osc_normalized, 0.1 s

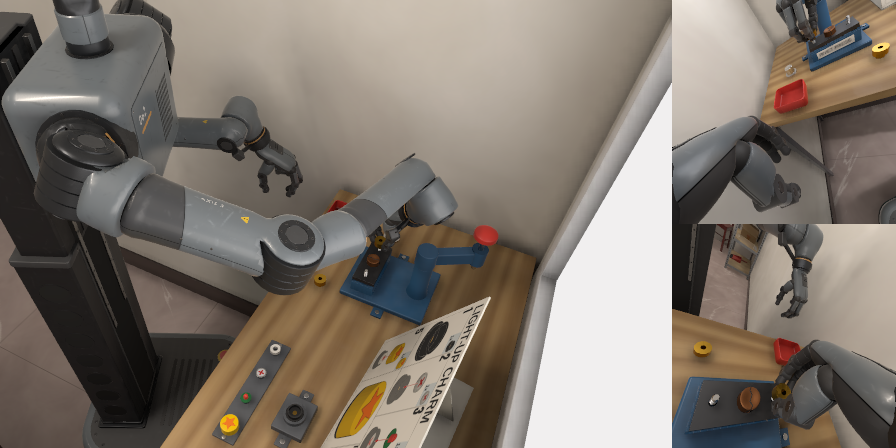R 554 31 85, 1 1 -100, -53 85 0, 17, tips 16 30 123, 25 63 125, 6 64 124, -13 42 57. L 313 236 44, -10 -1 -99, -99 -5 10, 40, tips 17 -18 123, 26 -75 124, 6 -75 125, -13 -40 67. Base. Camera 386 -759 932, 6 70 -71, 100 -2 6

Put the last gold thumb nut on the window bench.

[0.000, 0.000, 0.000, 0.000, 0.000, 0.000, 0.95, -0.002, -0.024, 0.012, 0.000, 0.012, 0.005, 0.000, 0.012, 0.006, -0.001, 0.006, -0.006, 0.000, 0.000, 0.000, 0.000, 0.000, 0.000, 0.15, 0.000, 0.000, 0.000, 0.000, 0.000, 0.000, 0.000, 0.000, 0.000, 0.000, 0.000, 0.000, 0.000, 0.000, 0.000]
